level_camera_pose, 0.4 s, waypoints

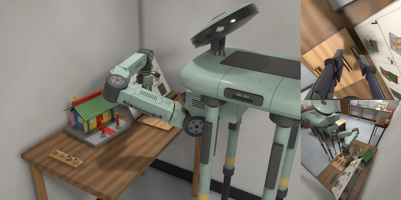R -33 771 1529, 0 100 -1, -44 1 90, 34. Base. Camera 893, -1 45 89, 100 1 0
R492693632500600499456501590034 B500500500

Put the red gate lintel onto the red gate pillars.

R511698662500600500431500572034
